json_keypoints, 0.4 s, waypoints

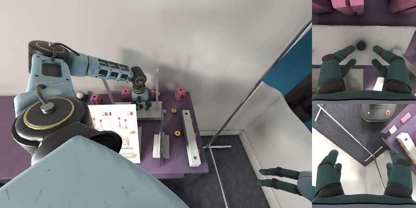R 368 -183 986, 0 0 -100, 0 100 0, 112, tips 19 -66 131, 19 66 131, -19 66 131, -19 -66 131. L 383 432 802, 0 0 -100, 72 -70 0, 39, tips 19 27 131, 19 -28 131, -19 -28 131, -19 28 131. Base. Head 44 52. Camera 107 53 1415, 44 43 -79, 69 -72 0
{"right": {"points": [368.3, -182.3, 1105.8, 368.0, -248.4, 985.9, 368.0, -116.7, 985.7], "thumb": [18.6, -65.8, 131.2], "index": [18.6, 65.7, 131.2], "middle": [-18.6, 65.7, 131.2], "ring": [-18.6, -65.7, 131.2]}, "left": {"points": [383.4, 432.6, 922.2, 404.5, 411.4, 802.3, 361.9, 452.8, 802.1], "thumb": [18.6, 27.5, 130.8], "index": [18.6, -28.1, 131.2], "middle": [-18.6, -27.9, 131.0], "ring": [-18.6, 27.5, 130.9]}, "base": [0.0, 0.0, 0.000], "head": [0.764, 0.906]}

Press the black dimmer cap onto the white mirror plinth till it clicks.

{"right": {"points": [368.2, -182.5, 1105.8, 367.9, -248.5, 985.9, 367.9, -116.8, 985.7]}, "left": {"points": [379.1, 437.9, 907.7, 400.9, 416.7, 787.8, 358.3, 459.1, 787.6], "thumb": [18.6, 28.3, 131.6], "index": [18.6, -28.4, 131.4], "middle": [-18.6, -27.2, 131.3], "ring": [-18.6, 27.1, 131.3]}, "head": [0.762, 0.906]}
